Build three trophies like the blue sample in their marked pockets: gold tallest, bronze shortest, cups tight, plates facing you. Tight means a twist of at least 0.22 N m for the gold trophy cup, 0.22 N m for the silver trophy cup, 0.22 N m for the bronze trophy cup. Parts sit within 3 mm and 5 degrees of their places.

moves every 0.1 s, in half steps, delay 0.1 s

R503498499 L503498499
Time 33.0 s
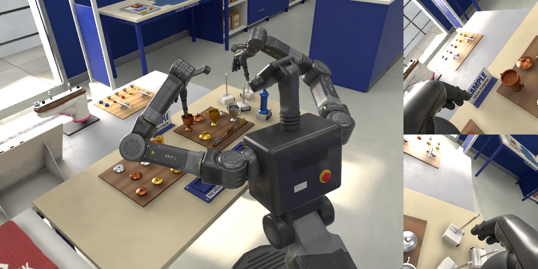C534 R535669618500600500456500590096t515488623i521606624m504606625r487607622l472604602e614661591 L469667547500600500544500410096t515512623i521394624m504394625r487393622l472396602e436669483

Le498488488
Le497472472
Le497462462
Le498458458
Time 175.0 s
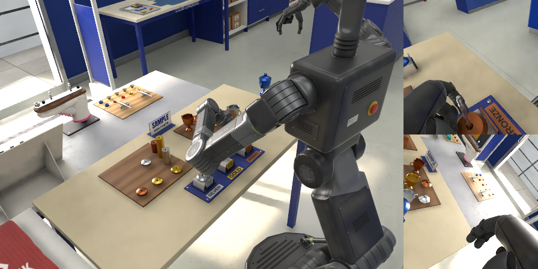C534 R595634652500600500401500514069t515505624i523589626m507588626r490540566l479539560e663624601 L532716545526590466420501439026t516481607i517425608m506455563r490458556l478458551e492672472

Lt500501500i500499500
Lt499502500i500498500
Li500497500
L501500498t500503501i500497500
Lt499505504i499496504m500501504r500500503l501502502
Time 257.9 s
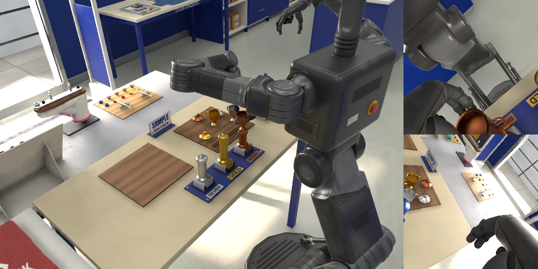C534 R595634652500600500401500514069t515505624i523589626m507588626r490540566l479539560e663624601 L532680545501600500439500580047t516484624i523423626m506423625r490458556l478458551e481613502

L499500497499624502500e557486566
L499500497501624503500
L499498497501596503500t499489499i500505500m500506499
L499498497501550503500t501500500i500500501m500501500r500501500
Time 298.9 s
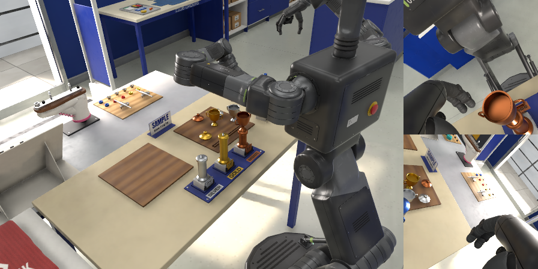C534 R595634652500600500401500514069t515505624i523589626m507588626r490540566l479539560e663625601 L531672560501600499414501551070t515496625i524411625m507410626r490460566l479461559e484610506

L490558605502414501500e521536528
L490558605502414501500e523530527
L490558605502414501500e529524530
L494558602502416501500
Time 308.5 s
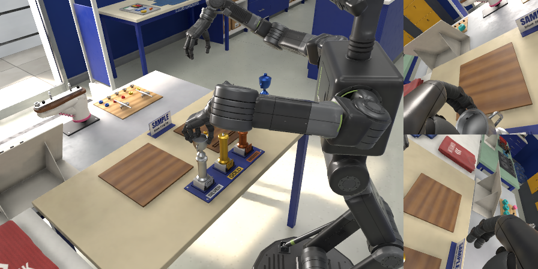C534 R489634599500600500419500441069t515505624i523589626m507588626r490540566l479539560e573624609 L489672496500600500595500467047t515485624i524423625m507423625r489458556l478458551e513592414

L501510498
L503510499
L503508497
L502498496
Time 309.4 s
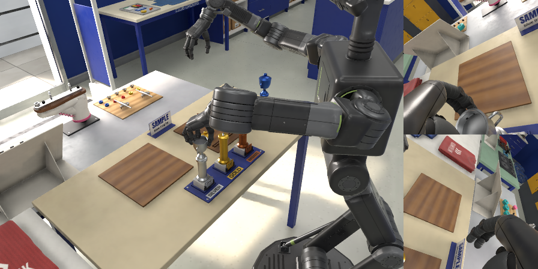C534 R489634599500600500419500441069t515505624i523589626m507588626r490540566l479539560e573624609 L489674496500600500594500467047t515485624i524423625m507423625r489458556l478458551e513594414

L502498496500544500500
L503500497500586500500e511498444
L502500494502590501500t501478496i498512499m500511498e514484456
L502500494500572500500
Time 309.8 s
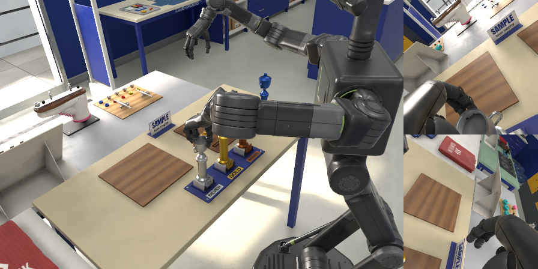C534 R489634599500600500419500441069t515505624i523589626m507588626r490540566l479539560e573624609 L489674496500600500576500435047t515485624i524423625m507423625r489458556l478458551e514594408

L504500495500560500500e509478495
L503502497500556500500
L500502496500554500500e496528485
L500502496500552500500e489570469
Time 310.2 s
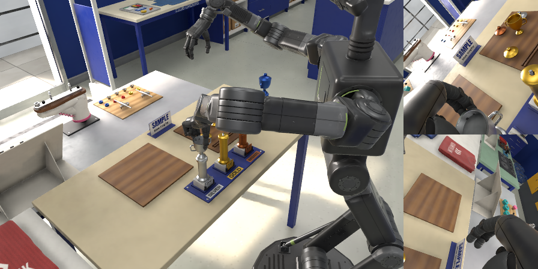C534 R489634599500600500419500441069t515505624i523589626m507588626r490540566l479539560e573624609 L489674496499600500542500409047t516485625i523423626m507423625r489458556l478458551e516589406

L502502494501552498500e488590471
L502502494499554497500t499478496i499513498e489592485
Re496502498 L503502497498566499500e490608498
L502502494498580499500e490614518
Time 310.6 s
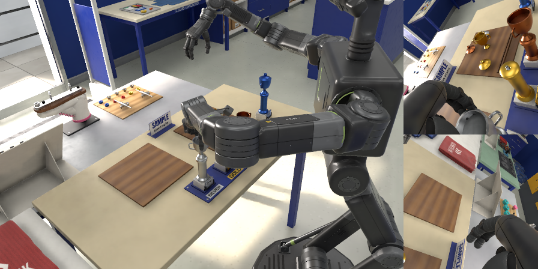C534 R489634599500600500419500441069t515505624i523589626m507588626r490540566l479539560e573624609 L489674496500600500506500400047t515485625i524423626m507423625r489458556l478458551e514605400

L502502494498594499500
L502504494498604499500
L502504496498610499500
L502502494498614499500e485504617
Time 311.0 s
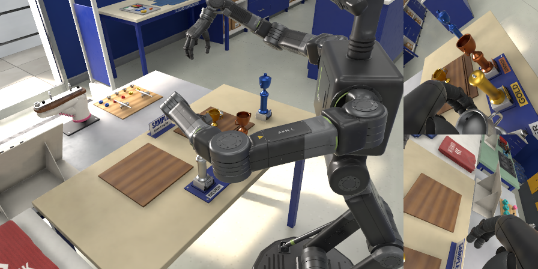C534 R489634599500600500419500441069t515505624i523589626m507588626r490540566l479539560e573624609 L489674496500600501442501419047t514485624i524423626m507423625r489458556l478458551e511622409

L502502494498596499500t501486498i499507499m500507498
L502500496498556499500t500498500i500501500m500501500
L502496494497520501500t500501500i500499500m500499500
L502488494t500501500i500498500m500499500
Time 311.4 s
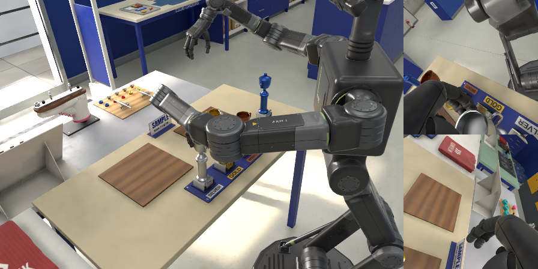C534 R489634599500600500419500441069t515505624i523589626m507588626r490540566l479539560e573624609 L489674496501600501408501461049t514486625i524422626m506422625r489458556l478458551e509622427

L502480496499484502500t500502500i500498500m500498500
L503474499499442502500t500502500i500498500m500498500e499484445
L501474498500406500500t501506500i500493500m500493500r500501502l500501501
L502478496500388500500t501506500i500493500m500492500r500501504l501503503
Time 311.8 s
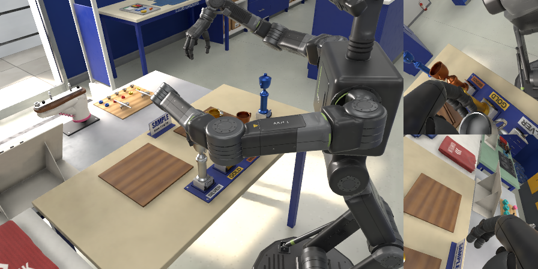C534 R489634599500600500419500441069t515505624i523589626m507588626r490540566l479539560e573624609 L489670496500600499421499438054t514488625i524420626m506419626r489458556l478458551e509620422

L502488496502390501500t501504500m500493500r501503505l501502505e517478405
L503492499502398501500m500498500r500501506l500501503e518460423
Re500496500 L503496499503406499500m500501500l500500502e517448444
L503496499503414499500r500499503l500500502
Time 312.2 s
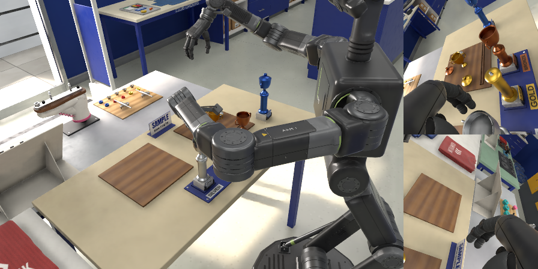C534 R489634598500600500419500441069t515505624i523589626m507588626r490540566l479539560e573625609 L489668495500600499484499401066t515493625i524413626m506412626r490460562l478461556e512615403

L503496499504424502500r500500502
L504500500502430501500r500500502l501500502
L503496497500428500500e502474505
L503498497500422500500r500500501l500500502
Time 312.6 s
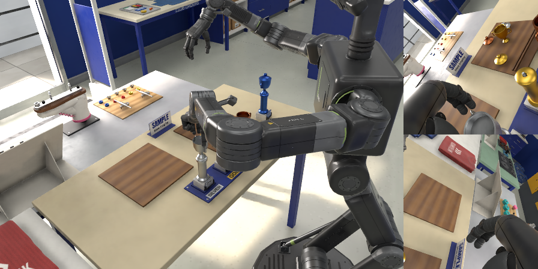C534 R489634599500600500419500441069t515505624i523589626m507588626r490540566l479539560e573624609 L489668496500600500538500407065t515493625i524413626m506413626r490460565l479461558e515604398

L501498498502418501500
L500496500502410501500l500500501
L500498500500400500500
L500500500500392500500
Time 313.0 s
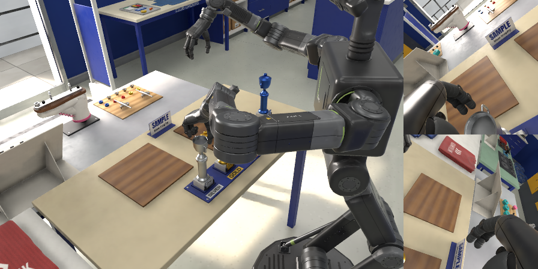C534 R489634599500600500419500441069t515505624i523589626m507588626r490540566l479539560e573624609 L489668495500600500584500446065t515493625i524413626m506413626r490460566l478461559e514603402

L503502499500388500500e483498601
L503512497500384500500
L503520497497386501500m500501500
L503524497498418499500t500494500i500506500m500507500
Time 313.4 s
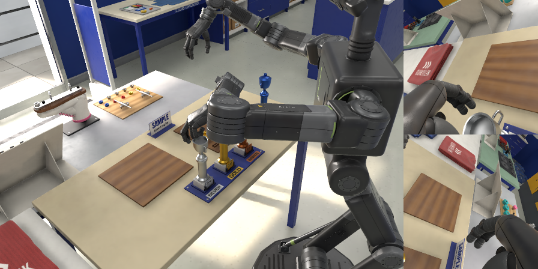C534 R489634599500600500419500441069t515505624i523589626m507588626r490540566l479539560e573624609 L489670496500600501598500522065t515493625i524413626m506413626r490460566l478461559e510603420

L503518497498462499500t500489500i500511500m500512500
L502512494498490499500t500489500i500511500m500512500
Lt500495500i500511500
Lt500500499i500501499m500501499
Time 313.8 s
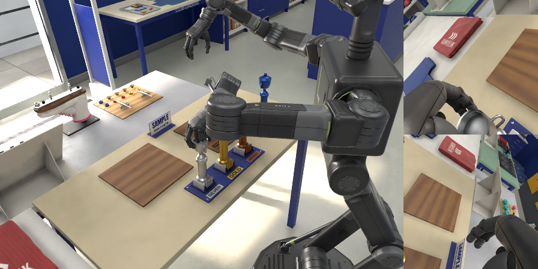C534 R489634599500600500419500441069t515505624i523589626m507588626r490540566l479539560e573624609 L489673496499600500588500547049t515487625i524423626m507423626r490460566l478461559e509608430

Lt500490499i499503499m500504498r500500499l501500499
L503500499500532500500t501481497i499506498m500507497r500500497l501500497e501486478
L501500498500576500500t501477496i499510498m499510497
L502498496500604500500r500500497l501500497
